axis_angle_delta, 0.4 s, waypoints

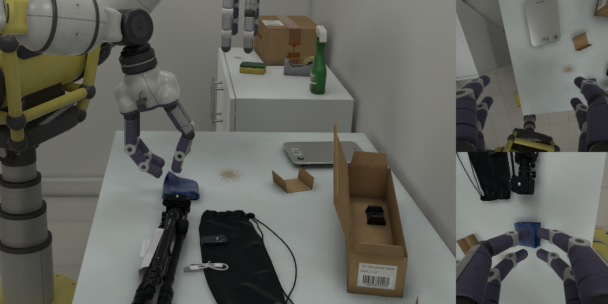R 633 -225 85, 23 11 -97, -89 -37 -26, 22, tips 29 -24 235, 29 24 235, -29 23 235, -29 -24 234. L 648 188 324, 0 0 -100, 30 -95 0, 202, tips 29 117 235, 29 -117 235, -29 -117 235, -29 117 235. Camera 1399 -1693 724, -36 87 -35, 92 39 3

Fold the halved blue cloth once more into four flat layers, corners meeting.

right position: 1.3 1.3 -0.2; rotation: -0.44 0.90 0.00 14.5; gripper: 2.2; index: 0.0 0.0 0.0; middle: 0.0 -0.1 0.0; ring: 0.0 0.0 0.0
left position: 0.0 0.0 0.0; rotation: -1.00 0.01 -0.04 0.2
